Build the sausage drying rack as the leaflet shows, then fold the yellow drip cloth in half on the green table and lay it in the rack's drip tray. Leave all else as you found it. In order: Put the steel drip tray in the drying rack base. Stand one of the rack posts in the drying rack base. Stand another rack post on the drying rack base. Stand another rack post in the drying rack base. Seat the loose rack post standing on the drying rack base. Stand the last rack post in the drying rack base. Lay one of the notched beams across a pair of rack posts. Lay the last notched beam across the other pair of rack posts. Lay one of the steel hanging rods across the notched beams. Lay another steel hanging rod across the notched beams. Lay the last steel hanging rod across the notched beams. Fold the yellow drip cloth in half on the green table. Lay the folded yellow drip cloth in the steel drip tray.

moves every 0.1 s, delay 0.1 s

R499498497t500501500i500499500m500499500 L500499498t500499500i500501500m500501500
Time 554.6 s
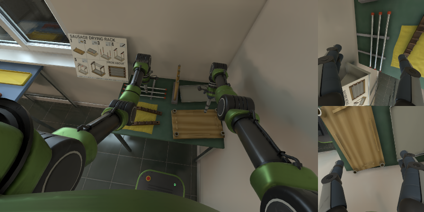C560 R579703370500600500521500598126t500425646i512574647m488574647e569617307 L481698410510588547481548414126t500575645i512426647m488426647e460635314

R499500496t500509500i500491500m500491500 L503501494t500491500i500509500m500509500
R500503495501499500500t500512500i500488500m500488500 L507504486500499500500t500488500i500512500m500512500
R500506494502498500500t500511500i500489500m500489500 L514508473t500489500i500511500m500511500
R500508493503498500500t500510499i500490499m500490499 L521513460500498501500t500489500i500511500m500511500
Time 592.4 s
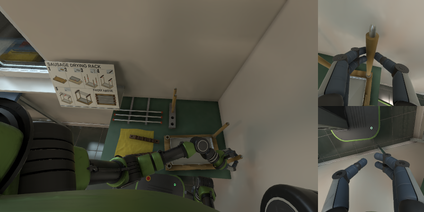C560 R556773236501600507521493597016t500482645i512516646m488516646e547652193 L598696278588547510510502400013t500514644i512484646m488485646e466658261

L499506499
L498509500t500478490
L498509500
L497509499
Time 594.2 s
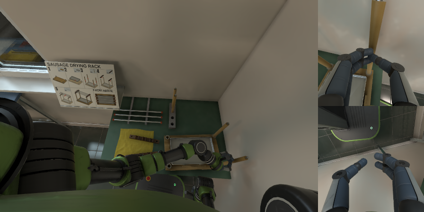C560 R556773236501600507521493597016t500482645i512516646m488516646e547652193 L597708278588547510510502401000t500502641i512496643m488496643e468657262

Lt500504502i500497501m500496501
Lt500513500i500488500m500488500
Lt500521500i500480500m500480500
Lt500519500i500482500m500482500
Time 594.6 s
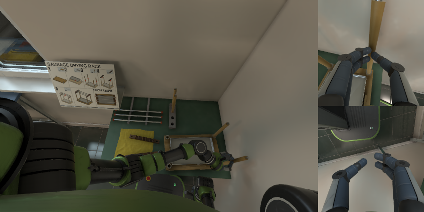C560 R556773236501600507521493597016t500482645i512516646m488516646e547652193 L597708278588547510510502401003t500510646i512490647m488490646e469657262

Li500488500
hold
hold
hold
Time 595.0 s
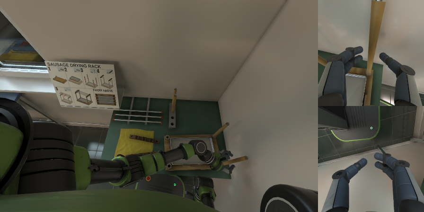C560 R556773236501600507521493597016t500482645i512516646m488516646e547652193 L597708278588547510510502401040t500529646i512473647m488472646e469657262

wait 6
L500499500498497504500t500505500i500494500m500494500
L501498500496494508500t500508500i500492500m500492500
L502498500494491513500
L503497500492489517500
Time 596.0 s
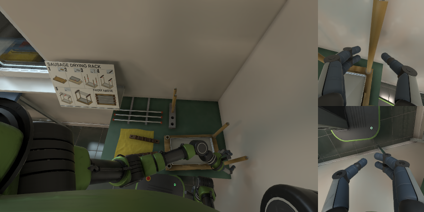C560 R556773236501600507521493597016t500482645i512516646m488516646e547652193 L598708278585552512513501401051t500534646i512467647m488467647e469657261

L503498500491488519500
L503497501491487520500
L503498501491487520500
L504498501491486520500
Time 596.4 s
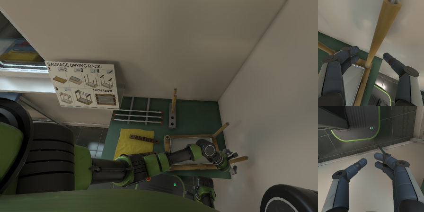C560 R556773236501600507521493597016t500482645i512516646m488516646e547652193 L599708278570569516527496404056t500537646i512465647m488464646e472656262

L504498501491486520500
L504498502491486520500
L504498502491487520500
L503499501491487520500
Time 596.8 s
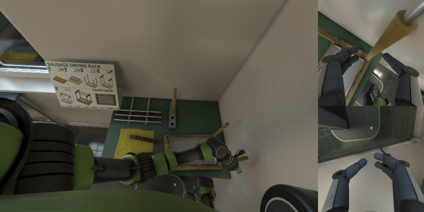C560 R556773236501600507521493597016t500482645i512516646m488516646e547652193 L600708279550585518542494410056t500537646i512465647m488464646e480654263

L503498501491487519500
L503498501491487519500
L503498502491487520500
L504499502491487520500
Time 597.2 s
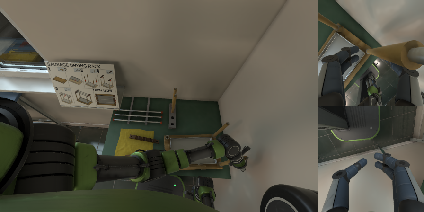C560 R556773236501600507521493597016t500482645i512516646m488516646e547652193 L601708279528595515556496417056t500537646i512465647m488464646e490649265

L504499502491487520500
L503499502491487519500
L502503502493489515500
L499508503495492511500
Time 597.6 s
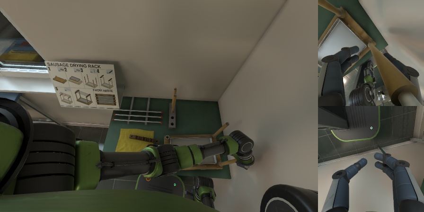C560 R556773236501600507521493597016t500482645i512516646m488516646e547652193 L601708280504600507568502427056t500537646i512465647m488464646e503640268

L497514503
L495515503
L490512502
L486505502
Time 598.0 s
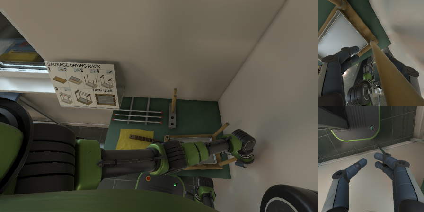C560 R556773236501600507521493597016t500482645i512516646m488516646e547652193 L601712281496600504571505430056t500537646i512465647m488464646e509635270

L483502502
L482504501
L486508500
L490512499
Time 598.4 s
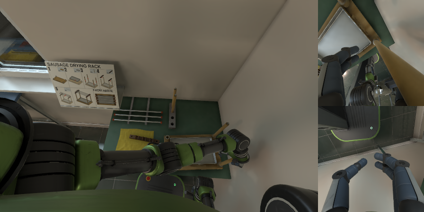C560 R556773236501600507521493597016t500482645i512516646m488516646e547652193 L596714282497600504571505430056t500537646i512465647m488464646e504639269

L494511499
hold
hold
hold
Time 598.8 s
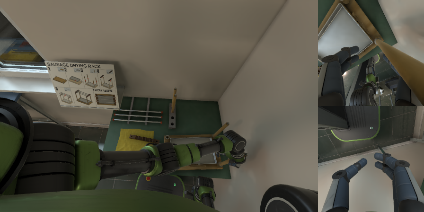C560 R556773236501600507521493597016t500482645i512516646m488516646e547652193 L594717282497600504571505430056t500537646i512465647m488464646e502640269

hold
L501489498
L503480498
L505473497
L505472498t500496500i500504500m500504500
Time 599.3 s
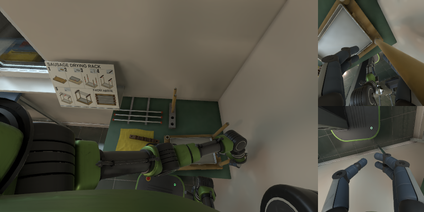C560 R556773236501600507521493597016t500482645i512516646m488516646e547652193 L595715281497600504571505430056t500537646i512465647m488464646e502640269

L505474502t500495500i500505500m500505500
L503476509501499498500t500495500i500505500
L497484526503499495500t500495500i500505500m500505500
L489492544505498492500t500496499i500503499m500503499
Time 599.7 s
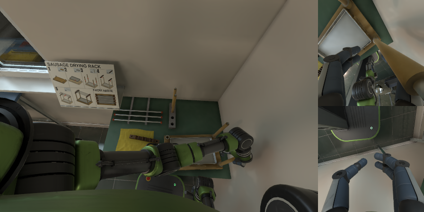C560 R556773236501600507521493597016t500482645i512516646m488516646e547652193 L597706282497600504571505430048t500533646i512468647m488468647e503640269

L477500556507499489500t500488497i500509498m500509498
L466505561509500487500t500480494i500515496m500515497
L456509559511501486500t500481494i500515496m500514497
L450509556512501485500t500507503i500495502m500495502
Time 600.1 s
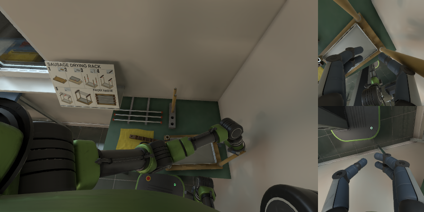C560 R556773237501600507521493597016t500482645i512516646m488516646e547652193 L592705298508599511573502431028t500522643i512477645m488477645e494645273

L448508553513501485500t500514505
L447507553513500485500i500489503
L447506552514500485500
L445506552514500486500t500502500
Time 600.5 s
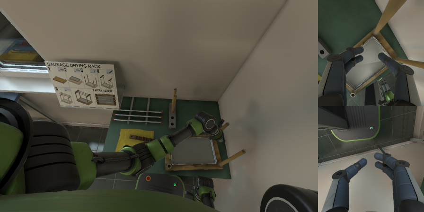C560 R556773236501600507521493597016t500482645i512516646m488516646e547652193 L577708316525594523572498430036t500527646i512474647m488473647e476654271

L445505551515500486500
L444504550515499486500
L443504548516498485500
L442503547517498486500
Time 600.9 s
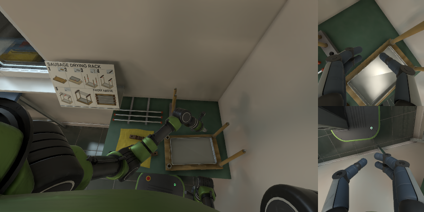C560 R556773236501600507521493597016t500482645i512516646m488516646e547652193 L560709334539584537571497430040t500529646i512472647m488472647e462658267

L442503546517497486500
L442502546518496486500
L441501546518496486500
L441501545518495486500
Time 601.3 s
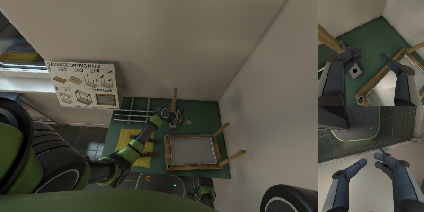C560 R556773236501600507521493597016t500482645i512516646m488516646e547652193 L542710350551568552573498432040t500529646i512472647m488472647e453660262

L445500543517495487500
L452500540516495489500
L471499534512496492500
L489499527
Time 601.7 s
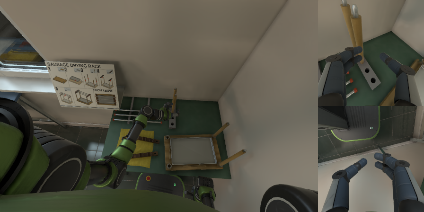C560 R556773236501600507521493597016t500482645i512516646m488516646e547652193 L524710365557549566576499435040t500529646i512472647m488472647e450660261

L502499518
L505499510
L503499504501500500500
hold
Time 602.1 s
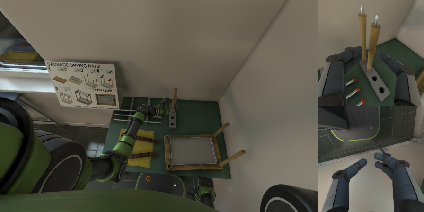C560 R556773236501600507521493597016t500482645i512516646m488516646e547652193 L522710372558543570577500436040t500529646i512472647m488472647e451659266

hold
hold
hold
hold
hold
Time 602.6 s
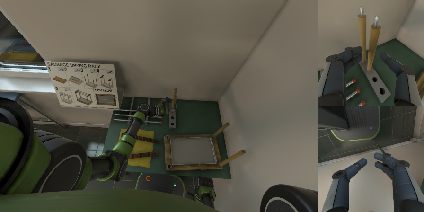C560 R556773236501600507521493597016t500482645i512516646m488516646e547652193 L522709373558542570577500436040t500529646i512472647m488472647e451659267

L501500499
hold
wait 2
L504499503t500496500i500504500m500505500
L509499508t500496499i500503499m500503499
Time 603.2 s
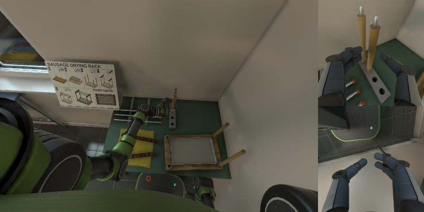C560 R556773236501600507521493597016t500482645i512516646m488516646e547652193 L522710373558542570577500436040t500529646i512472647m488472647e451659267

L513499511t500488497i500510498m500510498
L513499512t500497499i500502499m500503499
L509499508t500490497i500508498m500508498
Lt500504502i500498501m500498501
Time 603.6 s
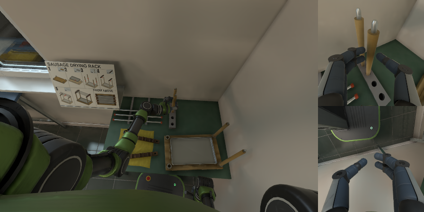C560 R556773236501600507521493597016t500482645i512516646m488516646e547652193 L526709376558542570577500436025t500521644i512479645m488479646e453658271

Lt500504502
Lt500501502i500500501m500501501
Lt500496501i500503501m500504501
hold
